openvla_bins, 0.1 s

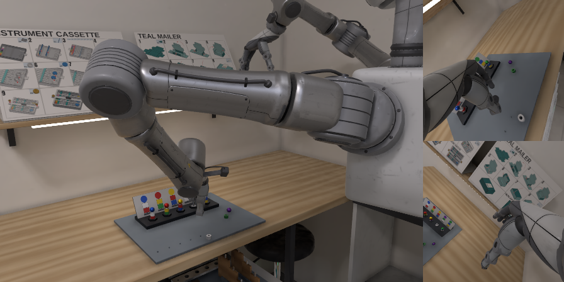R 151 -229 1161, 3 97 23, -73 -14 67, 104, tips 9 -10 133, 25 112 135, 7 113 135, -11 113 131. L -30 206 1020, 2 96 27, -2 27 -96, 10, tips 17 -32 122, 18 -70 124, 7 -47 80, -11 -43 71. Base. Camera 497, -2 -97 -23

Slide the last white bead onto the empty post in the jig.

128 128 128 128 128 128 255 128 128 128 128 128 128 128 128 128 128 128 128 133 133 113 127 130 128 24 128 128 128 128 128 128 128 128 128 128 128 128 128 128 128
